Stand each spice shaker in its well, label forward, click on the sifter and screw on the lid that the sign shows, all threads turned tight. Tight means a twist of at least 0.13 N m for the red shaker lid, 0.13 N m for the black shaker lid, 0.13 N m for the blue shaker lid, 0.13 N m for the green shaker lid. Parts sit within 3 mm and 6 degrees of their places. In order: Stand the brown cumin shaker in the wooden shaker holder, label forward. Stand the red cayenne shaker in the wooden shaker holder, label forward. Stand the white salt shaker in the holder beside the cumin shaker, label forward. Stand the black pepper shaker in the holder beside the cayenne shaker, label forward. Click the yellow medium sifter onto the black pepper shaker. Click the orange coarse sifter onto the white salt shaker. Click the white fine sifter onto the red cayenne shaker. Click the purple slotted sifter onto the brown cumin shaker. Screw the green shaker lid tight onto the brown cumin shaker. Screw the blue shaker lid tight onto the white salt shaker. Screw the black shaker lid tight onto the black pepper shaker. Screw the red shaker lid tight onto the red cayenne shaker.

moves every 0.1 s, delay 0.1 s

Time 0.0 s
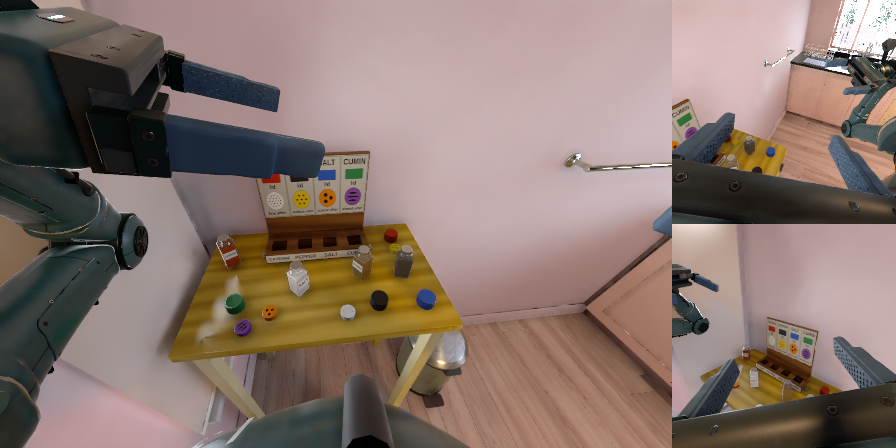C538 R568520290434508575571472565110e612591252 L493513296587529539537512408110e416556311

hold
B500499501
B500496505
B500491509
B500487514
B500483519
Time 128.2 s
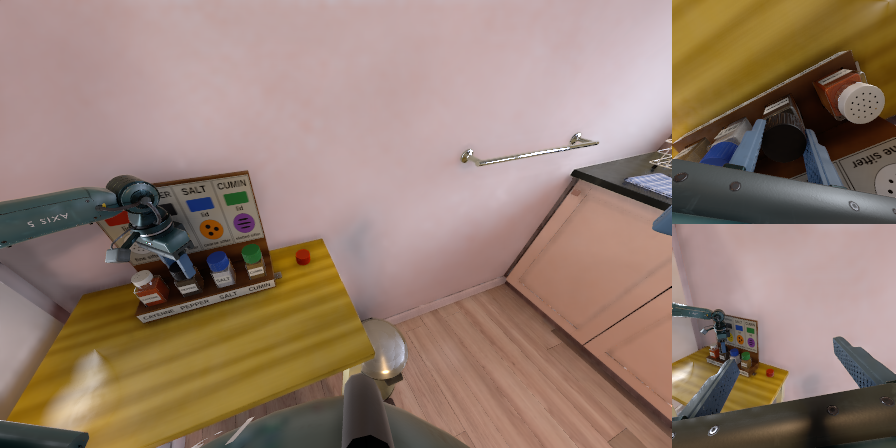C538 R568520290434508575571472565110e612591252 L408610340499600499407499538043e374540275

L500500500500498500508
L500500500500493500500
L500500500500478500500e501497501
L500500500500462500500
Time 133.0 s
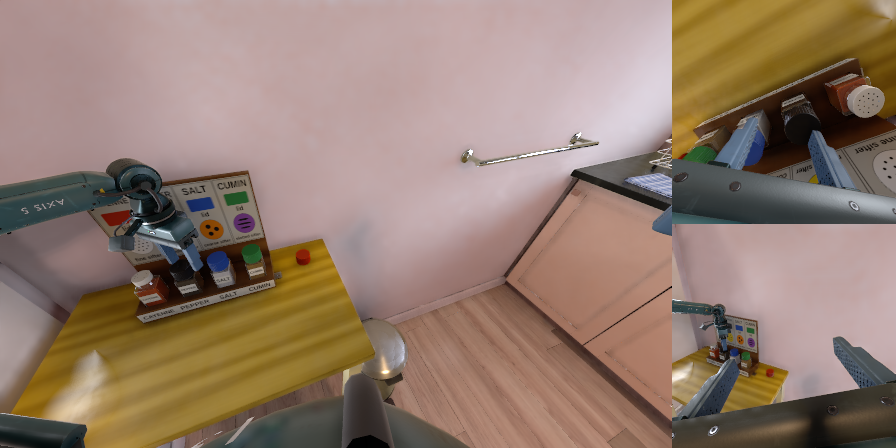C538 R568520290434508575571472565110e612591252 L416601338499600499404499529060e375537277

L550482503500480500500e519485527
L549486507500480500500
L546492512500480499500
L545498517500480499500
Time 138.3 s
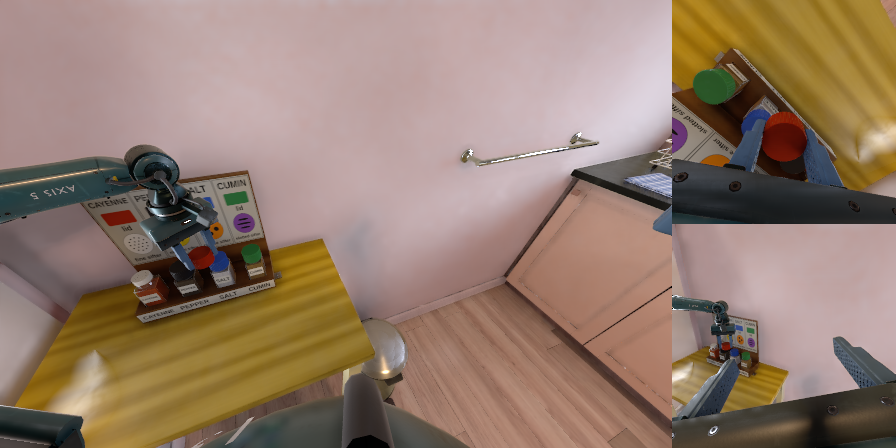C538 R568520290434508575571472565110e612591252 L421595334500600500442500419043e375535276

L445507492500493501500
L444510497499493501500
L447512501500493500500
L455513503500495500500
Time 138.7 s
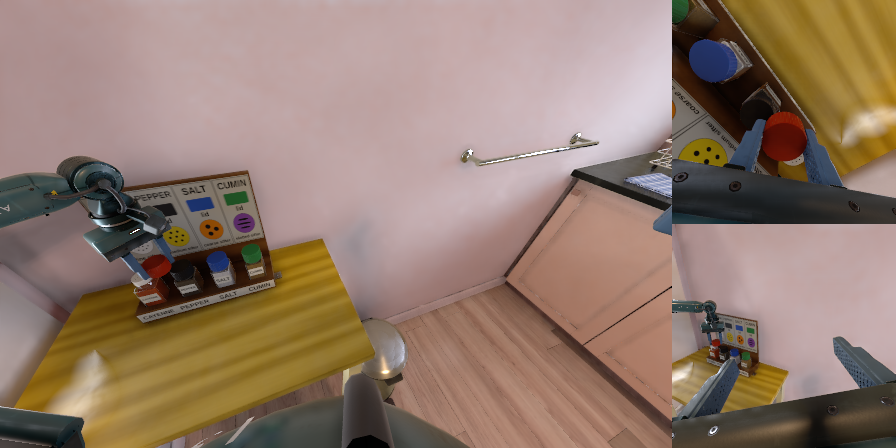C538 R568520290434508575571472565110e612591252 L400599333499600499449499414043e370538266

L466513503500496501500
L482508502
hold
L500500500
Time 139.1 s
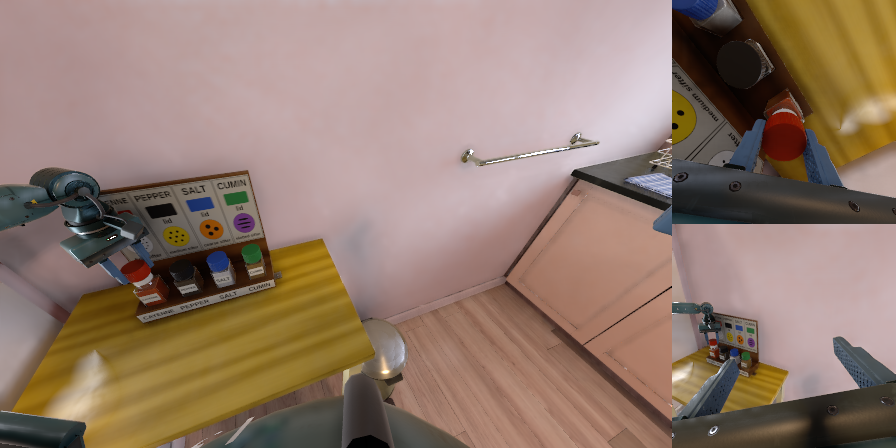C538 R568520290434508575571472565110e612591252 L388603334499600499454499411043e369540262

hold
hold
L501500500
L502501499
L502502499
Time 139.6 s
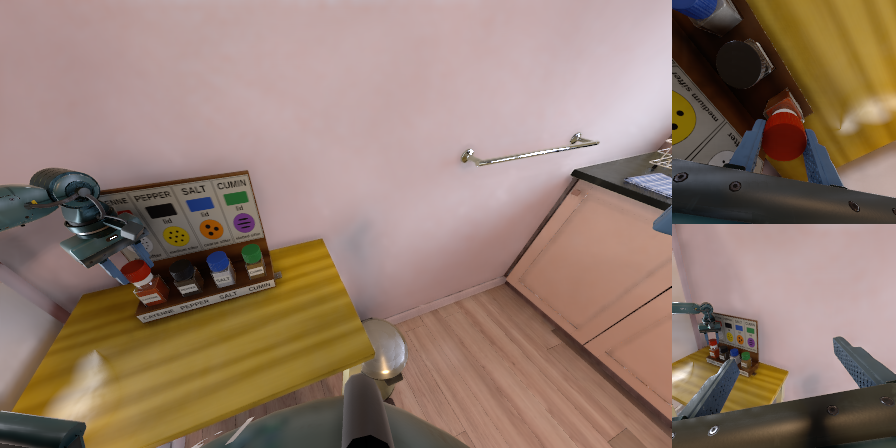C538 R568520290434508575571472565110e612591252 L388603334499600499454499411043e369540262

L501504500
L500506500
L499507500
hold
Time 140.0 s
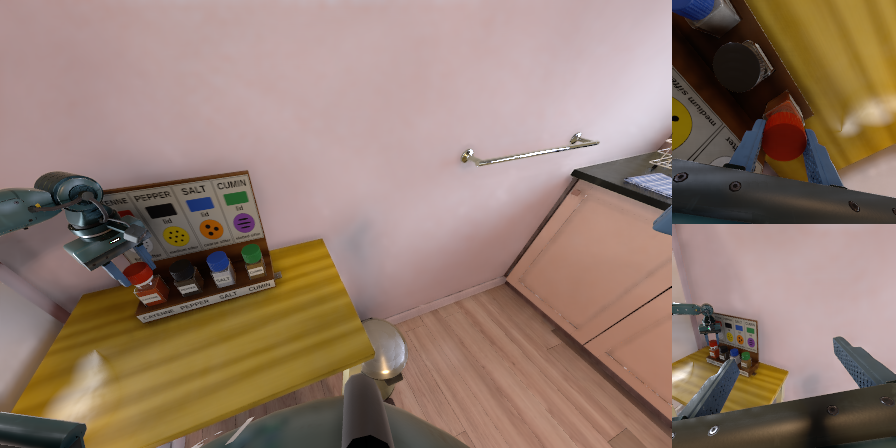C538 R568520290434508575571472565110e612591252 L389605333499600499454499411043e369540262

hold
hold
L500505501
L500509501
L500510500
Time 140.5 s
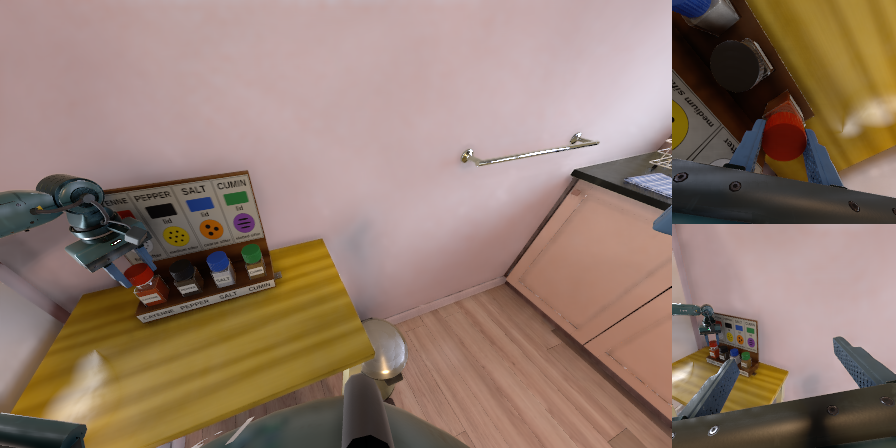C538 R568520290434508575571472565110e612591252 L388607334499600499454499411043e369541263

L500507500500504499500
L500504500500522499500
L500502500500543500500
L500503500500553500500e501498500
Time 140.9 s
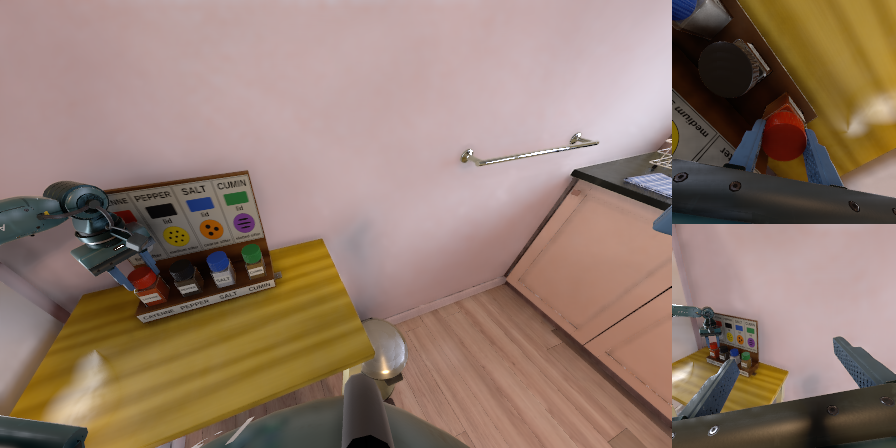C538 R568520290434508575571472565110e612591252 L388609334499600499442499418043e369541263

L500502500500556500500
L500502500500556500500
L499502500500553500500
L499502499500535500500
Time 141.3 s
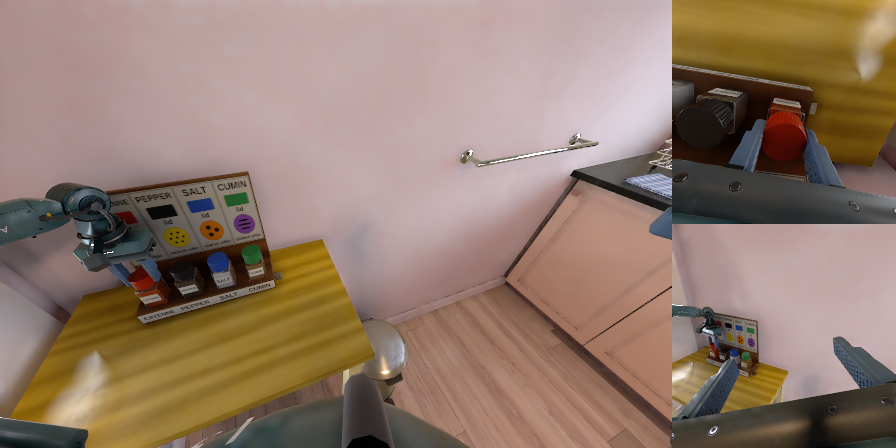C538 R568520290434508575571472565110e611592252 L389610334499600499400499494043e369541263

L499502499500512500510
L499502500500482500508
L499502500500457500500
L500500500500446500500
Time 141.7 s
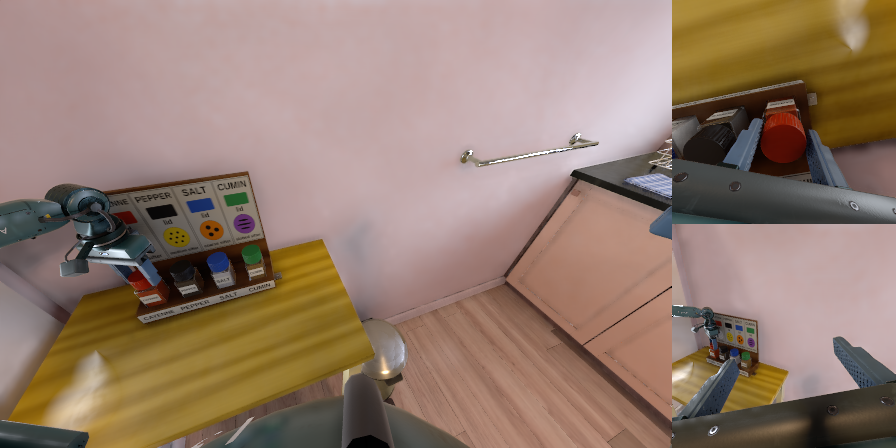C538 R568520290434508575571472565110e611592252 L388610334499600499400499495051e369542263

L500499500500443500500
Re501500500 L500499500500444500500e500497500
L500500500500447500500
L501499501501464500500
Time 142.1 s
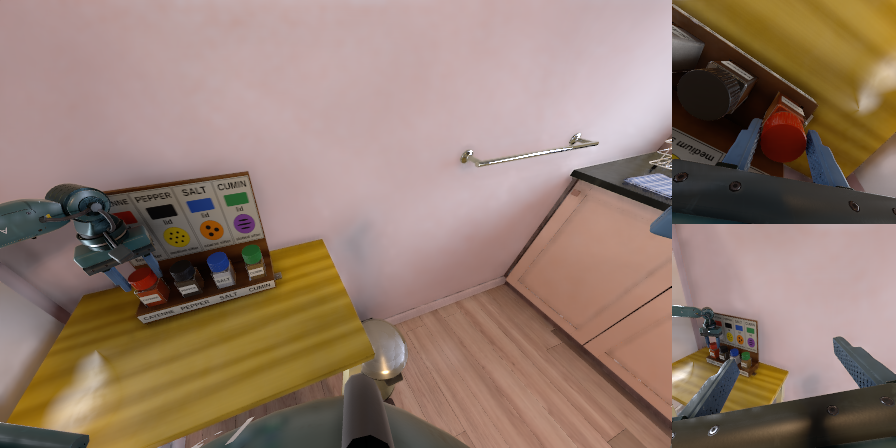C538 R568520290434508575571472565110e611592252 L388610333499600499429498430051e369541263

L500500500500488500487
L500500500500519500500
L500501500500544500500
L500501500500554500500
